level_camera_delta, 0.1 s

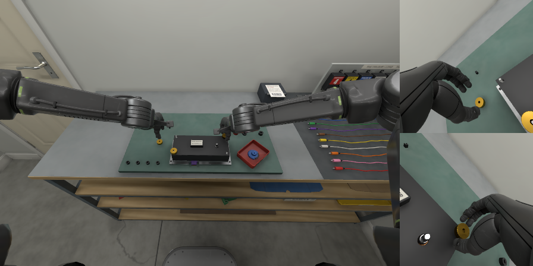R 102 469 398, 0 100 0, -13 0 99, 29, tips 12 18 104, 20 60 105, 5 60 106, -8 33 54, -18 33 49. L -152 436 386, 0 100 -1, 5 -1 -100, 34, tips 12 -16 104, 20 -63 105, 5 -63 106, -8 -34 53, -18 -33 47. Base. Head 0 49. Camera 558, 0 75 66, 100 0 0

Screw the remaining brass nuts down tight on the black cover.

R501501500500487500492t500504500i500494500m500494500r500500502l500500501 L476526524501522499500t500500500i500499500m500500500r500500501l501500501 B500500500 E500500
